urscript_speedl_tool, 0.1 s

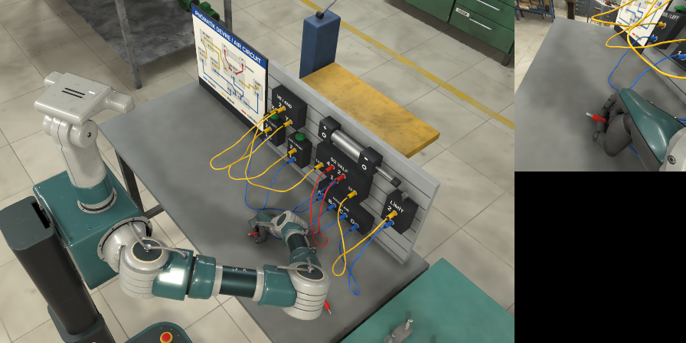R -5 1278 879, -38 92 -7, -14 1 99, 0, tips 17 37 105, 19 57 107, 6 45 63, -11 42 56, -22 41 51. Base. Camera 1277, 0 74 67, 100 0 0

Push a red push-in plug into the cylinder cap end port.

speedl(in_tool([0.071, -0.146, -0.107, 0.01, 0.07, 0.01]), a=5)
rq_move(255)
set_thumb([-0.001, -0.026, 0.025])
set_index([-0.005, 0.022, 0.021])
set_middle([0.000, 0.000, 0.000])
set_ring([0.000, 0.000, 0.000])
set_little([-0.008, 0.012, -0.012])
set_base([0.000, 0.000, 0.00])
